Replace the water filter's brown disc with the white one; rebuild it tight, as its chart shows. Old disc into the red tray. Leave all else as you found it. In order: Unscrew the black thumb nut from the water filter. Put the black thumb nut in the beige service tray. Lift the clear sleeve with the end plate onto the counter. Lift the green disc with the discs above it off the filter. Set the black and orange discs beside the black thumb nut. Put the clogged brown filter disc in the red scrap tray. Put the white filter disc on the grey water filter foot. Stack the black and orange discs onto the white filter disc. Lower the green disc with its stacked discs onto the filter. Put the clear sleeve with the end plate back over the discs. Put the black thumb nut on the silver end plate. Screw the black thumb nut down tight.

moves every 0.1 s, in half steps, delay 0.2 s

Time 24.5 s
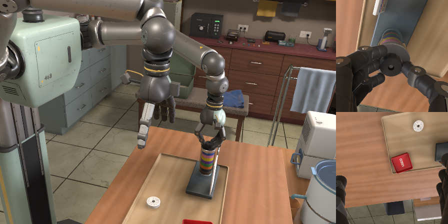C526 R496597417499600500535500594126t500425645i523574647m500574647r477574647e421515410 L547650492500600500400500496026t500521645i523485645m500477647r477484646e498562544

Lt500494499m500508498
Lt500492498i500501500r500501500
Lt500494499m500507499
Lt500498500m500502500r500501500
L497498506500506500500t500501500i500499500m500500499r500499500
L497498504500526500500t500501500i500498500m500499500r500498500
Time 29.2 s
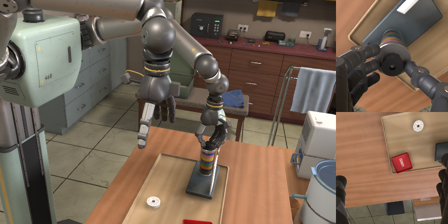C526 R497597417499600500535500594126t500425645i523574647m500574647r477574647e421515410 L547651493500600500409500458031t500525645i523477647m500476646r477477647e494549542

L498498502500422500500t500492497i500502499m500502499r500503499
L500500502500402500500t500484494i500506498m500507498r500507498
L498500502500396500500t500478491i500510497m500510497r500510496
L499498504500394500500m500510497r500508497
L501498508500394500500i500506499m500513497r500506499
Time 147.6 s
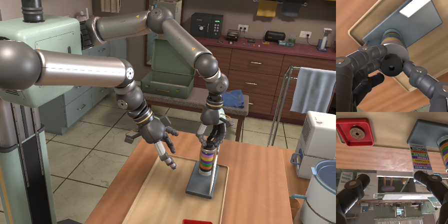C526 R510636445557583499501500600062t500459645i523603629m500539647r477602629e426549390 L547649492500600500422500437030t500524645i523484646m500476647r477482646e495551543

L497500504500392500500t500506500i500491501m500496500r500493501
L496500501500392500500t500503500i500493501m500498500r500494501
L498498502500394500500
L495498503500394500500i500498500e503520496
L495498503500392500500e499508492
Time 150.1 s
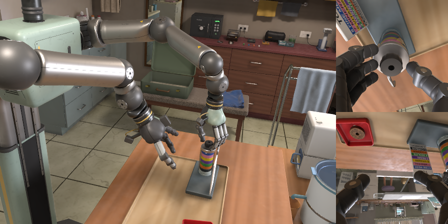C526 R510636445557582499501500600062t500459645i523603629m500539647r477602629e426549390 L547650492500600500423500563039t500529645i523473647m500473646r477473647e497558544

L498498502498410500500
L497500504500432500500
L497498504500462500500
L496498501
hold
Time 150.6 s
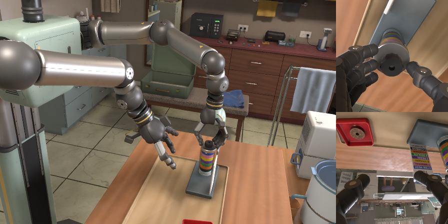C526 R510636445557582499501500600062t500459645i523603629m500539647r477602629e426549390 L547650492500600500402500481039t500529645i523473647m500473646r477473647e498561545

hold
L497500504t500498500i500502500m500501500r500502500
Lt500495500i500505500m500504500r500505500
Lr500505500
L496500501500504500500t500495500i500505500m500504500r500505500
L496500501500524500500t500495500i500504500m500504500r500504500e496494487
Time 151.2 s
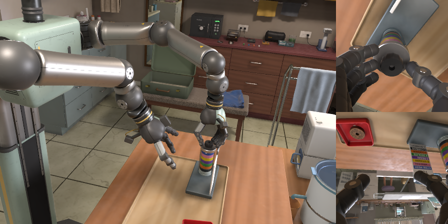C526 R510636445557583499501500600062t500459645i523603629m500539647r477602629e426549390 L547650492500600500403500476036t500528645i523475647m500474646r477475647e498562545

L496498501500550500500t500499500i500499500m500501500r500501500
L496496501500578500500t500490497i500504499m500505499r500505499
L496498501500596500500t500481493i500509497m500510497r500509497
L498498502500604498500t500478490i500512496m500513496r500511496e493478491
L498496502498606498500t500482492i500508497r500507497
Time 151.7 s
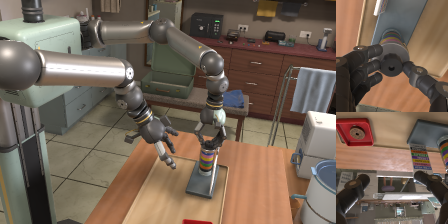C526 R510636445556583499501500600062t500459645i523603629m500539647r477602629e426549390 L547650492500600500402499521027t500521644i523480646m500477646r477481646e497559544

L500496500498606500500t500485494i500504499m500513497r500504499
L500496500500608500500t500489496i500500501m500512497r500500501
L500496498500606500500t500491498i500498502m500510498r500498502e496500485
L498496498500604500500t500493498i500497501m500509498r500497501e500510490
L498498500500606500500t500495499i500496501m500508498r500497501e499510492
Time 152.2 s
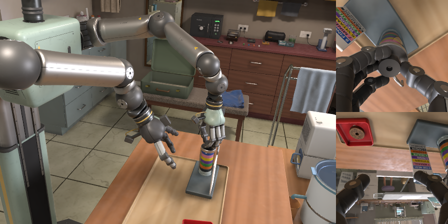C526 R510636445556583499501500600062t500459645i523603629m500539647r477602629e427549390 L547650493500600500465500594025t500519644i523489644m500476647r477490644e496553544

L496498499500606500500t500497499i500496501m500506499r500496501
L496498499500608500500t500498499i500496501r500496501e498504488
L496498499500608498500t500499500i500497501m500505499e500508490
L496498501500608498500m500506499e501512492
L496498501500606500500t500495498
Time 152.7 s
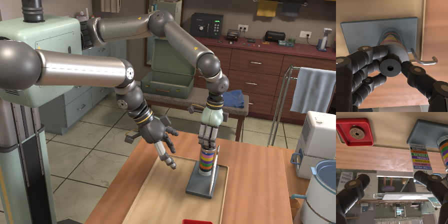C526 R510636445557582499501500600062t500459645i523603629m500539647r477602629e426549390 L548650493500600500551500586027t500521645i523485645m500477647r477485645e496553543

L496500501500608500500t500494498i500501500m500506498r500501500e498504488
L496498501500608500500e500510490
L495498503500608500500e500508490
L495498503500608498500e500504490
L496498501500606498500e500508490
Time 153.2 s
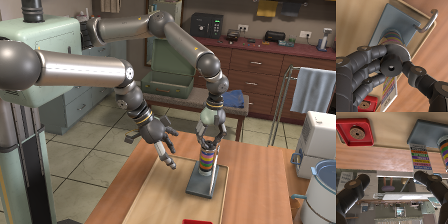C526 R510636445556583499501500600062t500459645i523603629m500539647r477602629e426549390 L547650492500600500600500502026t500522645i523484646m500478647r477485646e496554543

L495498503500604500500e500510490
L497498504500604500500e499508492
L497498504500606500500e499506492
L497498504500606498500e499504492
L497498504500608498500e499504492
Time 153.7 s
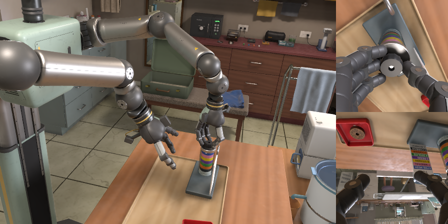C526 R510636445556583499501500600062t500459645i523603629m500539647r477602629e426549390 L547650492500600500555500416026t500522645i523484646m500478647r477485645e496554543

L497498504500608500500e499508492
L497498504500604500500e499508492
L497498504500606500500
L497498504500604500500
L498498502500590500500
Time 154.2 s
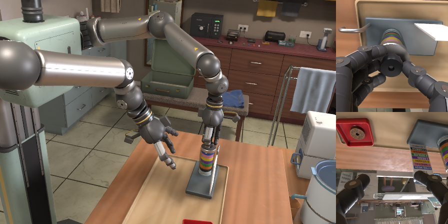C526 R510636445556583499501500600062t500459645i523603629m500539647r477602629e426549390 L547650492500600500459500409026t500522645i523484646m500478647r477485645e496554543

L498498502500568500500
L498498502498538500500
hold
hold
L498496502t500496499m500505499
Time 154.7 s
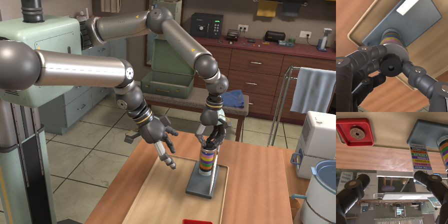C526 R510636445557582499501500600062t500459645i523603629m500539647r477602629e426549390 L547650492499600500409500458027t500522645i523484646m500477647r477485645e494549542

L498494502500496498500t500499500m500502500
L500496502500476498500t500501500m500499500
L499496504500450500500i500499500r500499500
L497498504500422502500t500501500i500498500m500499500r500498500
L498498502500402500500m500499500
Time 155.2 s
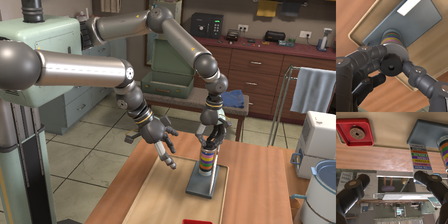C526 R510636445556583499501500600062t500459645i523603629m500539647r477602629e426549390 L547650492500600500412500452028t500523645i523484646m500477647r477485645e494549543

L498500502500394500500t500502500i500496500m500497500r500496500
L497500504500394500500t500506500i500491501m500494500r500491501
L495500503500394502500m500496500r500491501
L495498503500394502500t500504500i500493501m500498500r500493501
L495498503500392500500m500501499r500496500e502516490
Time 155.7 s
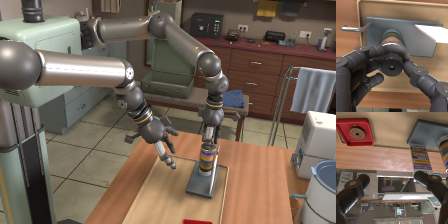C526 R510636445556583499501500600062t500459645i523603629m500539647r477602629e426549390 L547650492500600500482500402034t500526645i523479646m500474647r477480646e496556544

L496500501500396500500m500501500e499506492
L496498501500396500500e498502488
L496498501500396500500r500499500e498504488
L498498502500394500500e498504488
L498498502500392500500e498504489
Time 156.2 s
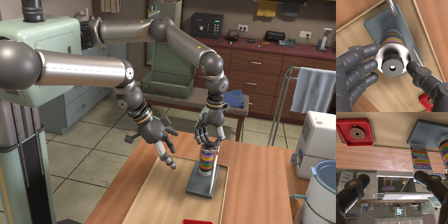C526 R510636445557582499501500600062t500459645i523603629m500539647r477602629e426549390 L547650492500600500573500432039t500530645i523473647m500472647r477473646e497558545

L496498501500394500500
L496498501500394500500e499508492
L497500504500392500500t500499500e498500489
L498498502500392500500e498500489
L495498503500392500500e499506492
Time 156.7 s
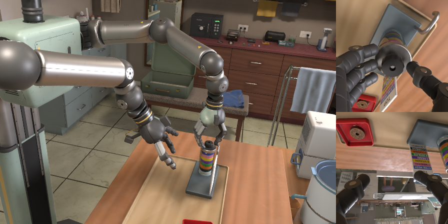C526 R510636445557582499501500600062t500459645i523603629m500539647r477602629e426549390 L547650492500600500594500534039t500530645i523473647m500472647r477473646e497558545

L496498501500394500500e499506494
L497500504500392500500e498506488
L498498502500392500500e498504489
L498498502500396500500e499508494
L496498501500394500500e499506494
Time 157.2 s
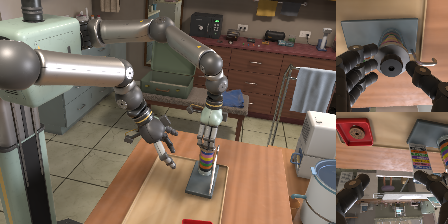C526 R510636445556583499501500600062t500459645i523603629m500539647r477602629e426549390 L547650492500600500530500596039t500529645i523473647m500472647r477473646e497558544

L495500503500394500500e498500489
L497498504500392500500
L498498502500392500500e499508494
L497498504500394500500e497500491
L496498501500394500500e498504489
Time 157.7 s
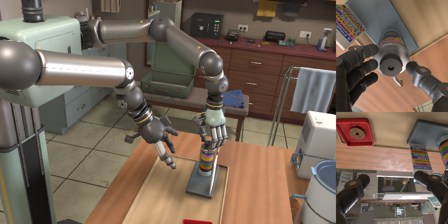C526 R510636445557582499501500600062t500459645i523603629m500539647r477602629e426549390 L547650492500600500436500577039t500529645i523473647m500472647r477473646e497559544

L496498501500396500500
L495498503500410500500
L497500504498430500500
L497500504498462500500
L497498504500488500500
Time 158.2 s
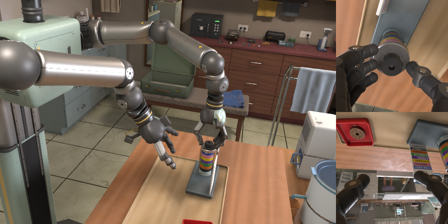C526 R510636445557582499501500600062t500459645i523603629m500539647r477602629e426549390 L547650492500600500401500486039t500529645i523473647m500472647r477473646e498562545

L496498501
hold
hold
hold
L497500504t500496500i500504500m500504500r500503501
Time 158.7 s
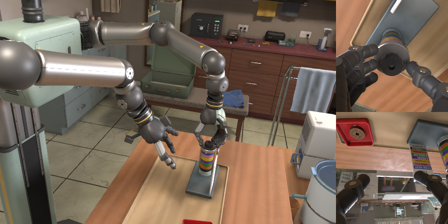C526 R510636445557582499501500600062t500459645i523603629m500539647r477602629e426549390 L547650492500600500403500475039t500529645i523473647m500472647r477473646e498562545

L497502504t500494500i500505500m500505500r500504501
Li500505500m500505500r500505500
L498498502500504500500t500495500i500505500m500505500r500506500
L498498502500524500500t500492498i500504499m500504499r500505499
L496498501500550500500t500483493i500508497m500509497r500508497e496488489
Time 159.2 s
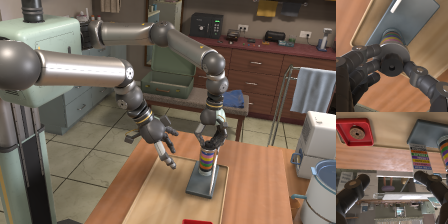C526 R510636445556583499501500600062t500459645i523603629m500539647r477602629e426549390 L547650492500600500403500476029t500524645i523478647m500477647r477478647e498562545

L496498501500578500500t500479491i500509497m500511496r500509496
L498496502500596498500t500484494i500506498m500510497r500506498
L500496502498606498500m500512497
L500496502498608500500t500489497i500500501r500500501
L500496500500606500500t500491497i500499501m500510498r500499501e491476482
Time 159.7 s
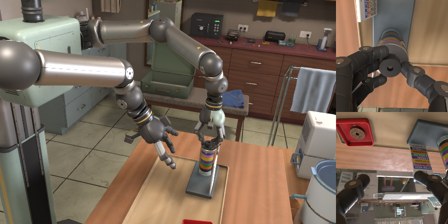C526 R510636445557582499501500600062t500459645i523603629m500539647r477602629e426549390 L547651493500600500412500548025t500519644i523487644m500476647r477487644e497558545

L498496500500606500500t500493498i500498501m500509498r500498501e493484483
L498496500500608500500t500495498i500497501m500508498r500497501e496498487
L498496500500606500500t500497499i500496501m500507498r500496501e498504489
L496496499500606500500t500498500i500496501m500506499r500496501e498504488
L496496501500608500500t500498500e500508490
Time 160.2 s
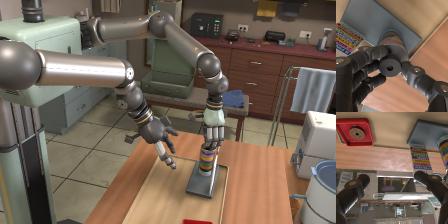C526 R510636445556583499501500600062t500459645i523603629m500539647r477602629e426549390 L547651493500600500483500599026t500520645i523485645m500476647r477485645e496554544

L496498501500606500500t500497499i500499500m500507498
L496498501500606498500t500496498e500506490
L496498501500606498500t500495498r500501500e500508490
L497498504500606500500i500501500e500510490
L497496504500608500500t500492498i500502500m500507499r500502500e498504488
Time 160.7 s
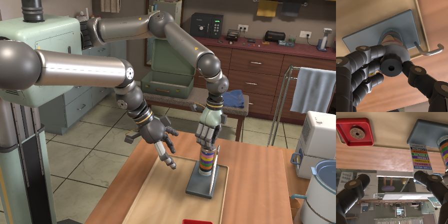C526 R510636445557582499501500600062t500459645i523603629m500539647r477602629e426549390 L547650492500600500574500567027t500522645i523482646m500478647r477482646e496554544

L497498504500606500500t500491497m500508498e498504489
L495498503500606498500e498502488
L495498503500606498500t500493498m500507498e499506492
L495498503500606500500t500495499i500499500r500499500e499508492
L495498503500606500500t500496499m500506498e499508492
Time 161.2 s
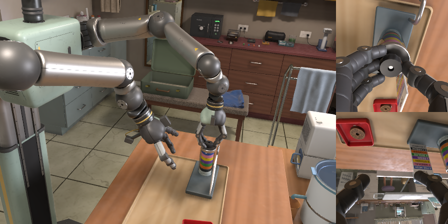C526 R510636444556583499501500600062t500459645i523603629m500539647r477602629e426549390 L548650492500600500596500472026t500521645i523484646m500477647r477484646e496553543

L495498503500608498500t500497499i500498500r500498500e499504492
L497498504500608498500t500497499m500505499e499504492
L497498504500606500500e499508492
L497498504500604500500t500494498i500501500m500506498r500501500e499508492
L497498504500606500500t500492498m500507498e499506494
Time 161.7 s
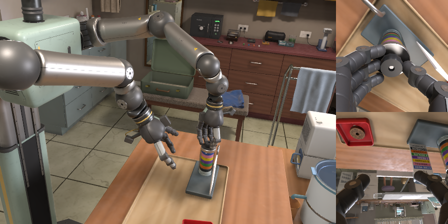C526 R510636445557582499501500600062t500459645i523603629m500539647r477602629e426549390 L547650492500600500527500404027t500522645i523482646m500478647r477482646e496553543

L497498504500606500500r500502500
L497498504500608498500
L497496504500604498500t500493498m500506499
L497496504500590500500t500495498m500505499r500499500
L500498502500568500500t500496499i500499501
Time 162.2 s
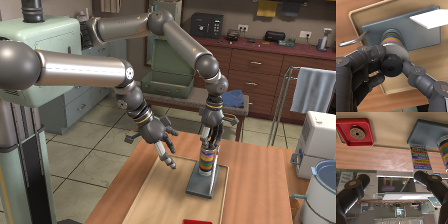C526 R510636445557582499501500600062t500459645i523603629m500539647r477602629e426549390 L547651492500600500434500425026t500522645i523483646m500478647r477484646e495552543

L500498502500538500500t500497499r500498500
Lt500497499i500498500m500504498
Li500499500m500504499
hold
hold
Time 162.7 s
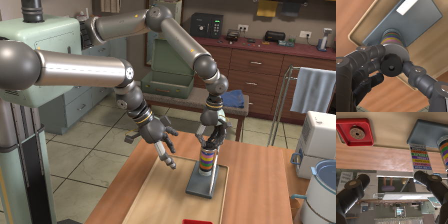C526 R510636445557583499501500600062t500459645i523603629m500539647r477602629e426549390 L547651492500600500409500458027t500523645i523482646m500478647r477482646e494548541

L498496502t500499500m500501500
L498494502498496500500t500501500m500499500
L498494502498476500500i500499500r500499500
L497496504500452500500t500501500m500499500
L497498504500424500500t500501500i500498500m500499500r500498500
L498500502500404500500t500503500i500496500m500497500r500496500
L497500504500396500500t500506499i500493500m500495499r500493500
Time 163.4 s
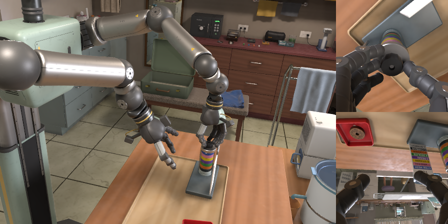C526 R510636445556583499501500600062t500459645i523603629m500539647r477602629e426549390 L547650493500600500418500443030t500524646i523481646m500476647r477481646e494549542

L495500503500394500500t500504499i500493500
L495500503500396502500m500498499r500495500
L495500503500396502500r500497501
L498498502500394500500
L498498502500394500500e502520490
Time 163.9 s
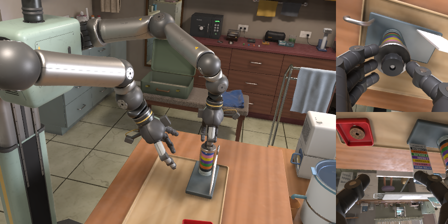C526 R510636445556583499501500600062t500459645i523603629m500539647r477602629e426549390 L547650493500600500510500401039t500529645i523473646m500472646r477474646e497557545

L496500501500394500500e500508490
L496498501500396500500e498502488
L497498504500396500500e498504488
L498498502500396500500e498506488
L496498501500394500500e498504488
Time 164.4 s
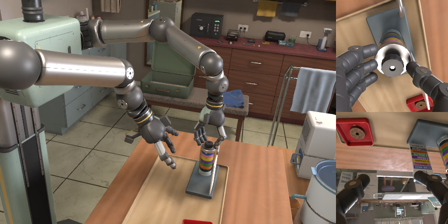C526 R510636445557582499501500600062t500459645i523603629m500539647r477602629e426549390 L547650492500600500584500446039t500529645i523473646m500472646r477472647e497558545

L496498501500394500500
L496498501500396500500e499506494
L497500504500394500500e497498491
L497498504500394500500e498500489
L496498501500394500500
